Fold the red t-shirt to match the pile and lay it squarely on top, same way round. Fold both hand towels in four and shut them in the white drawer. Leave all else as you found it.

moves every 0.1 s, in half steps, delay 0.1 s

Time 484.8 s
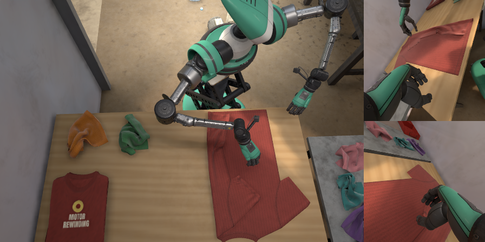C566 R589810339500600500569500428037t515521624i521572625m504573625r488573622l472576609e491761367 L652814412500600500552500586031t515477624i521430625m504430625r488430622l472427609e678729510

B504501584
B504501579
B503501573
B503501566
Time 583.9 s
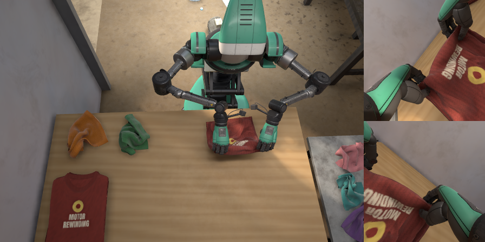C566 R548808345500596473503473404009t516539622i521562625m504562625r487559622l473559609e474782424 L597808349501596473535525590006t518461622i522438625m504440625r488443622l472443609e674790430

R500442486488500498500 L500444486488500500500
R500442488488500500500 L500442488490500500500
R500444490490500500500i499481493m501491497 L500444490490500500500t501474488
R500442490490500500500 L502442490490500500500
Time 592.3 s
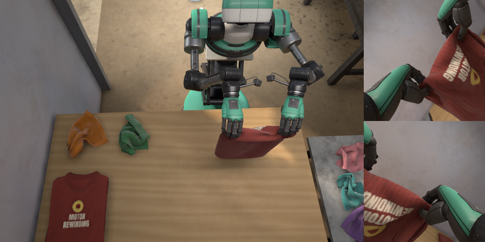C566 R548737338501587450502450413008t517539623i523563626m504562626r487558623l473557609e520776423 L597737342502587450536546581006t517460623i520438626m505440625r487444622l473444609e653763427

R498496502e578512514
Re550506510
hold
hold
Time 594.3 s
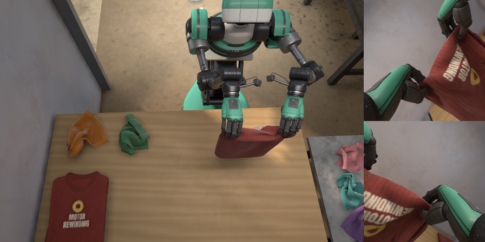C566 R547737338500587450502450413008t517539623i523563626m504562626r487558623l473557609e527778424 L596737342501586450536547581006t517460622i520438626m505440625r487444622l473444609e649763426

L490500498 B510463497
L494498500 B512456496
B513449495
B514444494
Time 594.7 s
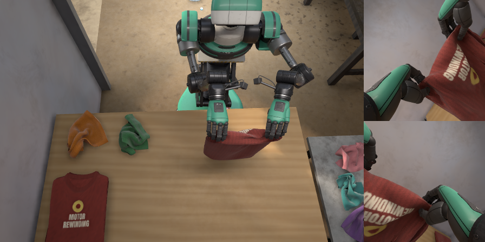C566 R529737334500587450501450413008t517539623i523563626m504562626r487558623l473557609e509778420 L578737337500587451537546581006t517460623i520438626m505440625r487444622l473444609e631763421

B516438495
B518433494
B519429494
B519427493
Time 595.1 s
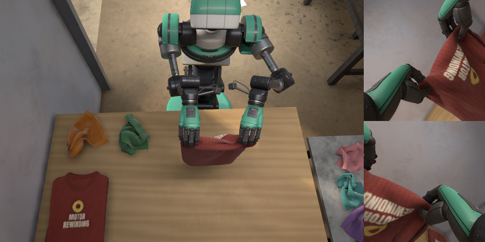C566 R501737328499587450500450413008t517539623i523563626m504562626r487558623l473557609e482778414 L550737331500587450538546580006t517460622i520438626m505440625r487444622l473444609e604763413

B519426493
B519425493
B519425493
R500498502 B519427493
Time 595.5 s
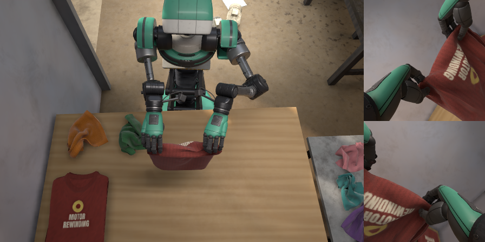C566 R468737322499587450498450413008t517539623i523563626m504562626r487558623l473557609e450778408 L517737323499587451539546580006t517460622i519438626m505440625r487444622l473444609e572763405

B519429493
B518433494
B516437494
B515442495
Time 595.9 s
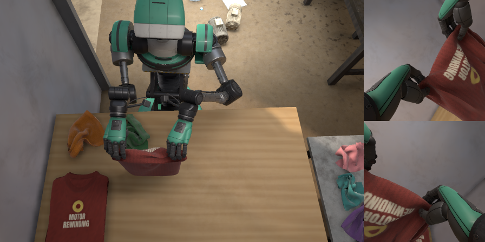C566 R436737316498587450496450413008t517539623i523563626m504562626r487558623l473557609e421778403 L485737317498587451541546579006t517460622i519438626m505440625r487444622l473444609e543763397

B513448495
B512455496
B510462496
B508470497
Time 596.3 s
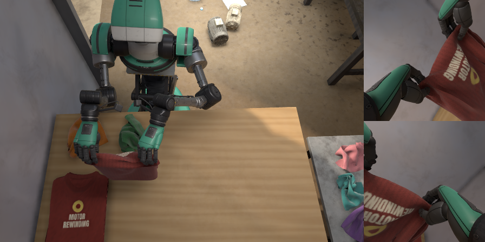C566 R413737313497587450495450413008t517539623i523563626m504562626r487558623l473557609e401778400 L462737313498587451542546578006t517460622i519438626m505440625r487444622l473444609e523763393

B506478498
B503487499
hold
hold
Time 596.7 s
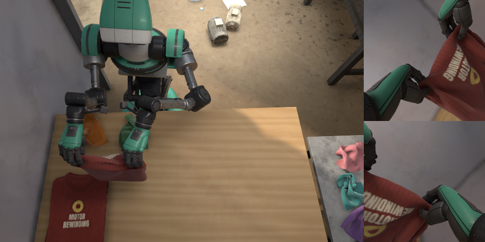C566 R404737311497587450495450413008t517539623i523563626m504562626r487558623l473557609e395778399 L453737311497587451542546578006t517460622i519438626m505440625r487444622l473444609e516763391

hold
hold
hold
hold
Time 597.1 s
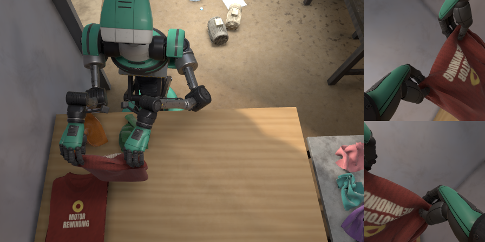C566 R405737311497587450495450413008t517539623i523563626m504562626r487558623l473557609e395778399 L454737311497587451542546578006t517460622i519438626m505440625r487444622l473444609e516763392

hold
hold
hold
hold
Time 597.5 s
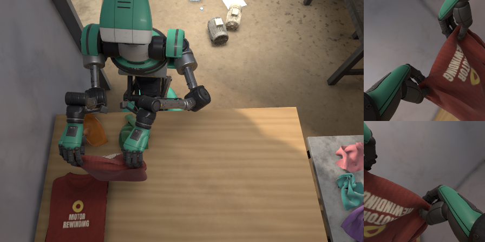C566 R405737311497587450495450413008t517539623i523563626m504562626r487558623l473557609e395778399 L454737311497587451542546578006t517460622i519438626m505440625r487444622l473444609e516763391

hold
hold
hold
hold
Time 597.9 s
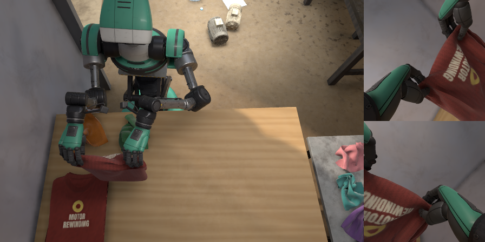C566 R405737311497587450495450413008t517539623i523563626m504562626r487558623l473557609e395778399 L454737311497587451542546578006t517460622i519438626m505440625r487444622l473444609e516763391

hold
hold
hold
hold
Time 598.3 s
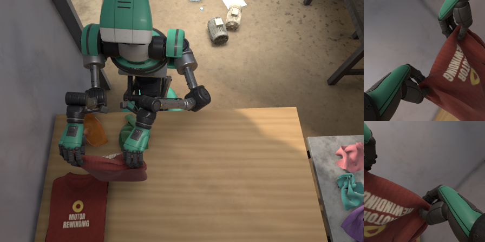C566 R405737311497587450495450413008t517539623i523563626m504562626r487558623l473557609e395778399 L454737311497587451542546578006t517460622i519438626m505440625r487444622l473444609e516763391

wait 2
B501497500
B506487500
B512472500
B518458500
B522449500
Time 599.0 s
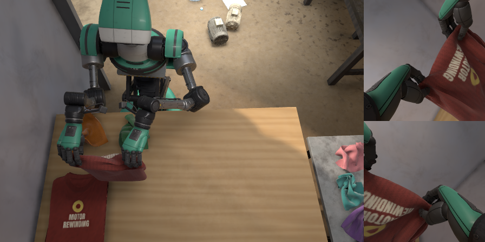C566 R400736310496586450495450414008t517539623i523563626m504562626r487558623l473557609e385778396 L449737310496587450542546578006t517460622i519438626m505440625r487444622l473444609e507763388

B523448500
B520454500
B514467500
B507484500
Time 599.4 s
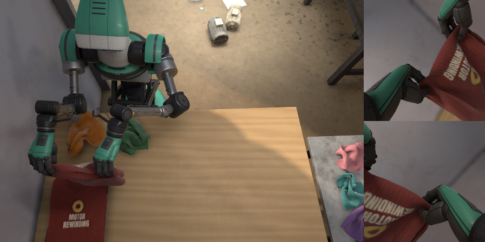C566 R376738301497587451494450413008t517539623i523563626m504562626r487558623l473557609e366778389 L425737301498587451543545578006t517460622i519438626m505440625r487444622l473444609e488763382

Rr500497499
hold
hold
Rr501497499
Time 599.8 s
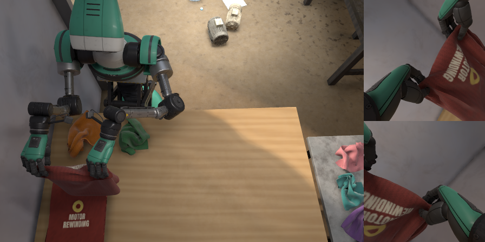C566 R377737302497587450495450414008t517539623i523563626m504562626r487558623l473557609e366777389 L426737301497587451542546578006t517460622i519438626m505440625r487444622l473444609e487763382

hold
hold
hold
hold
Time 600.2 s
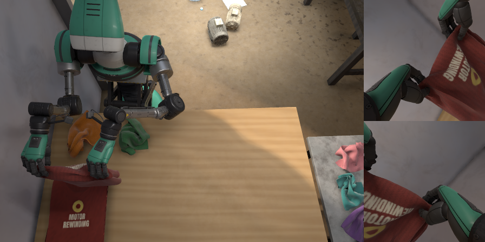C566 R375737301497587450495450413008t517539623i523563626m504562626r487558623l473557609e365778389 L424737301497587451542546578006t517460622i519438626m505440625r487444622l473444609e487763381

hold
hold
hold
hold
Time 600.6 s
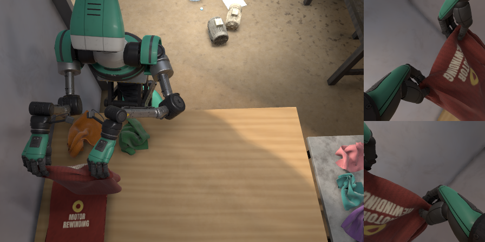C566 R375737301497587450495450413008t517539623i523563626m504562626r487558623l473557609e365778389 L424737301497587451542546578006t517460622i519438626m505440625r487444622l473444609e487763381

R490500501 L490500503
R478500502e476504498 L478500504
R462502503500498500500e458506497 L462502505500498500500
R452504506500496498500e446508498 L452504506500496498500
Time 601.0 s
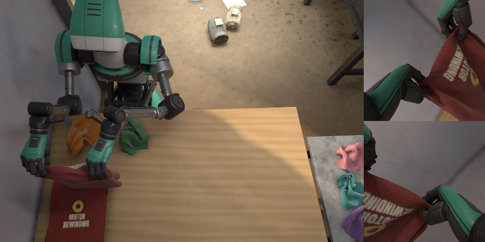C566 R372737301497587450495450414008t517539623i523563626m504562626r487558623l473557609e361778389 L421737301497587451542546578006t517460622i519438626m505440625r487444622l473444609e485762381

R446508506e442512501 L444506508
R446510508e440512503 L447508510
R449512510500496500500e440514507 L449510512498496500500
R453512514e440514509 L451512514
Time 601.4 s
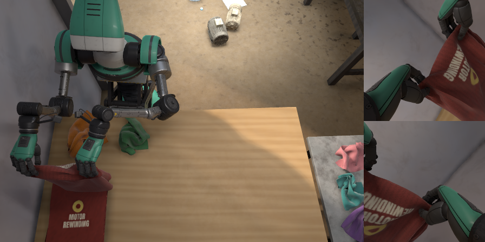C566 R362739303498587450496450413008t517539623i523563626m504562626r487558623l473557609e349781389 L411739303499587451541545579006t517460622i519438626m505440625r487444622l473444609e478762379

R453516516500496498500e441516513 L451516518498496498500
R455520518500496498500e441518517 L454520522500496498500
R460522521e443522520 L460522525
R464528527e455530520 L466526529
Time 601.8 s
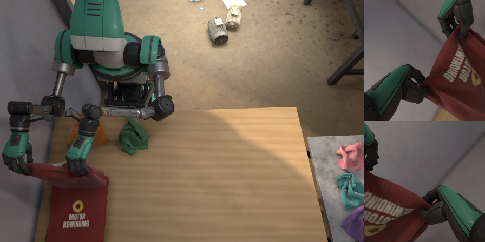C566 R353742305501586450498450414008t517539623i523563626m504562626r487558623l473557609e338784392 L402742306501587450539546580006t517460622i519438626m505440625r487444622l473444609e473762379

R472532530500498500500e470536520 L472532530
R476532532 L476534532
R481534534 L481534536
R483536537 L485534537
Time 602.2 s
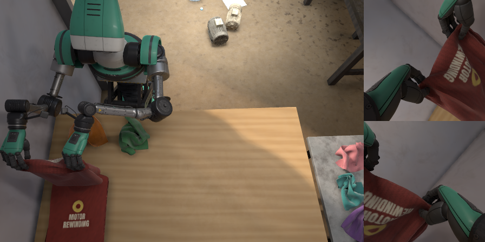C566 R347750312501586450499450414008t517539623i523563626m504562626r487558623l473557609e333792397 L396750313501586450539546580006t517460622i519438626m505440625r487444622l473444609e473766379

R489536537 L489536537
R491534535 L493536535
R496530528 L496530530
R498522522 L500522522
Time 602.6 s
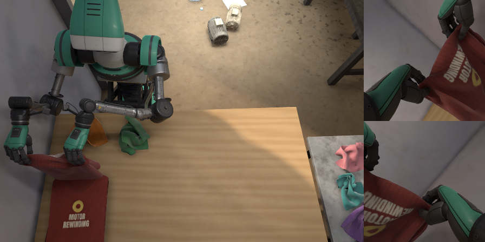C566 R345757319501586449499449414008t517539623i523563626m504562626r487558623l473557609e330800402 L394757320501586450539546580006t517460622i519438626m505440625r487444622l473444609e474771379

R499512514 L499510512
hold
hold
hold
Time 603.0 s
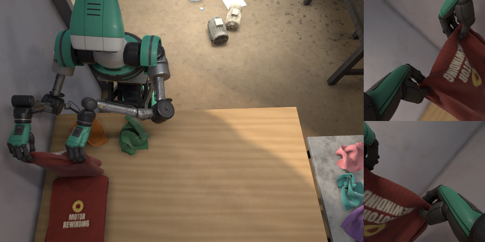C566 R345758321501586450499450414008t517539623i523563626m504562626r487558623l473557609e330802403 L394758321501587450539546580006t517460622i519438626m505440625r487444622l473444609e475772379

hold
L500498502
hold
hold
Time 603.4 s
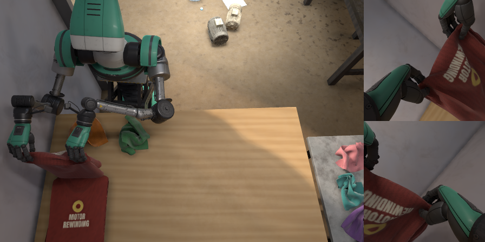C566 R345758321501587450499450413008t517539623i523563626m504562626r487558623l473557609e330802403 L394758321501587450539546580006t517460622i519438626m505440625r487444622l473444609e475772379

hold
hold
hold
hold
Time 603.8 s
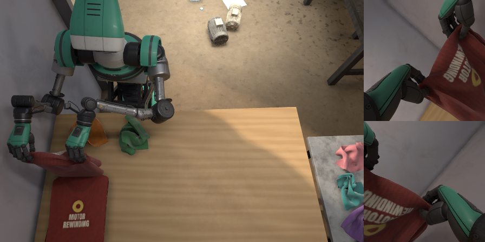C566 R345758321501586450499450413008t517539623i523563626m504562626r487558623l473557609e330802403 L394758321501587450539546580006t517460622i519438626m505440625r487444622l473444609e475772379

hold
hold
hold
hold
hold
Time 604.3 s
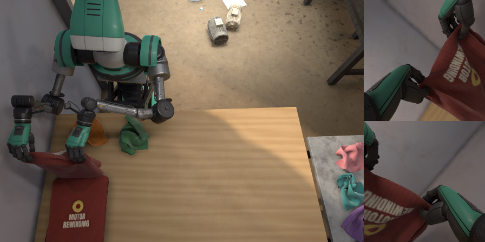C566 R345758321501586450499450414008t517539623i523563626m504562626r487558623l473557609e330802403 L394758321501587450539546580006t517460622i519438626m505440625r487444622l473444609e475772379

Re522504494
R500498500e539508489
Re547508488
hold
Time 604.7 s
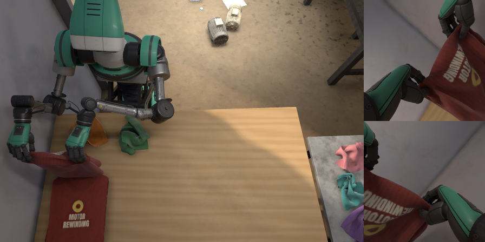C566 R345758321501587450499450413008t517539623i523563626m504562626r487558623l473557609e336803402 L394758321501587450539546580006t517460622i519438626m505440625r487444622l473444609e475772379

R500498502
hold
hold
hold
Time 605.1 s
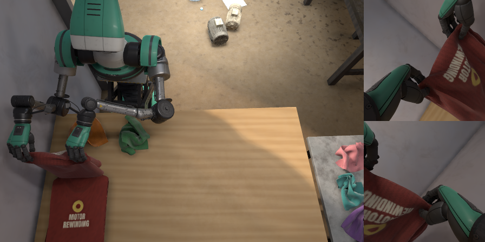C566 R345758321501587450499450413008t517539623i523563626m504562626r487558623l473557609e337803402 L394758321501587450539546580006t517460622i519438626m505440625r487444622l473444609e475772379

hold
hold
hold
hold
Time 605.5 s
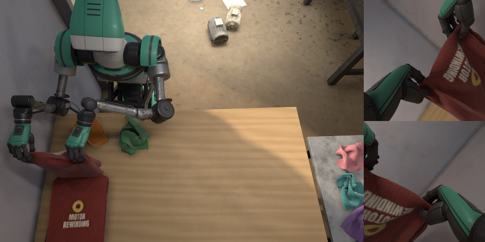C566 R345758321501587450499450413008t517539623i523563626m504562626r487558623l473557609e337803402 L394758321501587450539546580006t517460622i519438626m505440625r487444622l473444609e475772379

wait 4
R502494500
R508484499e493486492
R520468500500496500500e481470487
R534452499500494500500e467452483
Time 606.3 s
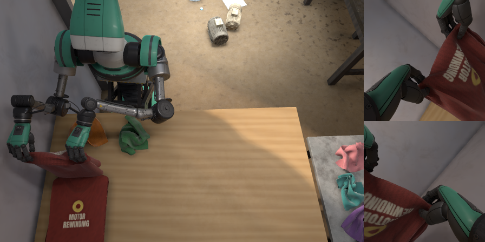C566 R347756320502587450500450413008t517539623i523563626m504562626r487558623l473557609e335800400 L394758321501587450539546580006t517460622i519438626m505440625r487444622l473444609e475772379

R546440500500490500500e452434482
R558438501500488500500e439422487
R560448503500488500500e424416500
R550472504500490498500e413420517
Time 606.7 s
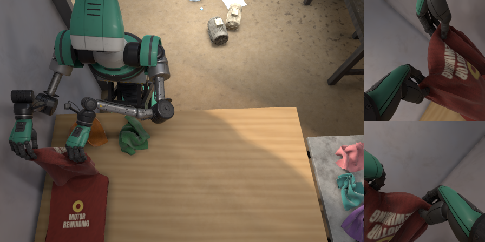C566 R357746320504587451505451413008t517539623i523562626m504562625r487557623l473557609e327788397 L395758322501587450539546580006t517460622i519438626m505440625r487444622l473444609e475772379

R498504498500498498500
R498506498
hold
hold
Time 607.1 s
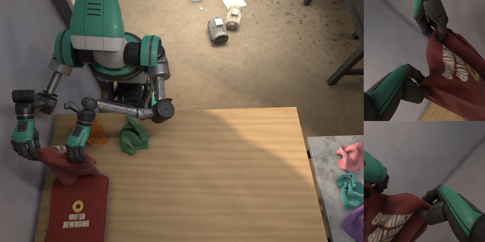C566 R357746320505587451505451413008t517539623i523562626m504562625r487557623l473557609e327789398 L394758322501587450539546580006t517460622i519438626m505440625r487444622l473444609e474772379

hold
hold
hold
R494504502 L498500500
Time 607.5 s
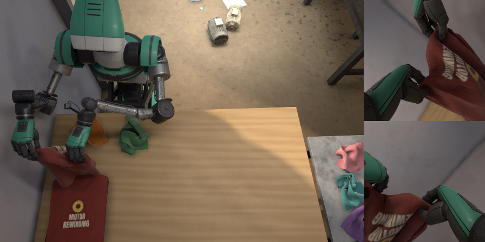C566 R357746320505587451505451413008t517539623i523562626m504562625r487557623l473557609e327789398 L394758322501587450539546580006t517460622i519438626m505440625r487444622l473444609e475772379

R490512503500502500500 L498502502
R482522503 L498504502498500500500
R474526504498504498500 L498506502
R466532505498504498500 L496506502
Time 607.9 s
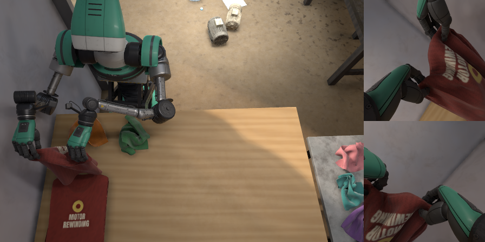C566 R356749320504587451505451413008t517539623i523562626m504562625r487557623l473557609e326792399 L396759321501586449539547580006t517460622i519438626m505440625r487444622l473444609e475773380

R490500501500500498500 L488498501 B500500500
hold
hold
hold
